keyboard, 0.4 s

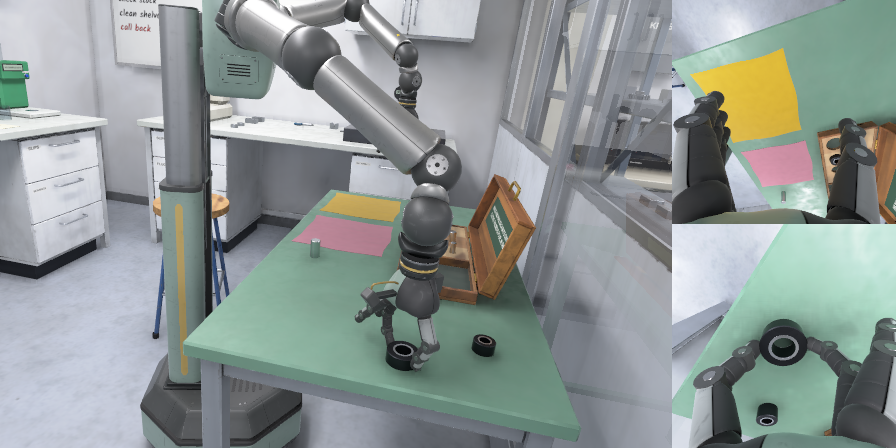R 149 440 639, -2 100 3, -53 -3 85, 49, tips 0 -35 145, 23 99 132, 0 32 146, -23 99 132. L 248 260 1542, 0 100 0, 84 0 -54, 126, tips 0 76 145, 23 -74 147, 0 -74 147, -23 -74 147. Base. Camera 465, 3 33 94, 100 -8 0

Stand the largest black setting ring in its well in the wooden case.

R> d5 r38 w18 x15 thumb 0 1 0 index 0 -6 5 ring 0 -8 5
